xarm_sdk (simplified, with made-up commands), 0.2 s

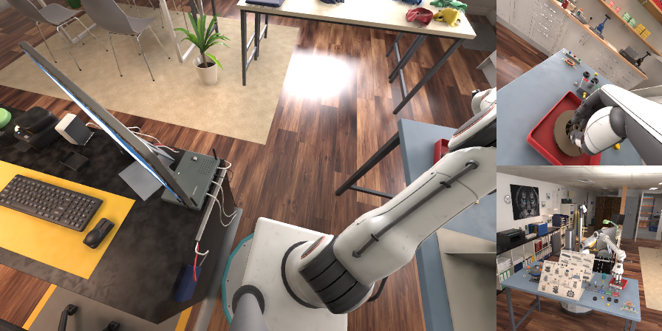R 599 -529 35, 0 0 -100, -10 -99 0, 11, tips 21 50 176, 34 82 178, 9 84 177, -14 61 79, -32 59 72. Base. Head 15 60. Camera 6 172 670, 48 13 -87, 26 -97 0
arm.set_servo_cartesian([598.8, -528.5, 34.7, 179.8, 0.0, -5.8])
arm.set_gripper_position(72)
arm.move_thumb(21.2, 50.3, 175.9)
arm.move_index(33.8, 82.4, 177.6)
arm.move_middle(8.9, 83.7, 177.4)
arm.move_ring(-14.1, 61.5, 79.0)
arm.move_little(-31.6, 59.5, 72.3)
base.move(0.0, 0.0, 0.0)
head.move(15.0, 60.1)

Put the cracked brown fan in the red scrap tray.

arm.set_servo_cartesian([598.5, -528.2, 33.0, 179.8, 0.2, -5.8])
arm.set_gripper_position(93)
arm.move_thumb(21.1, 48.1, 175.9)
arm.move_index(32.8, 84.8, 177.5)
arm.move_middle(8.8, 86.1, 177.4)
arm.move_ring(-13.9, 61.4, 79.0)
arm.move_little(-31.2, 59.5, 72.4)
base.move(0.1, 0.1, 0.0)
head.move(14.9, 60.0)
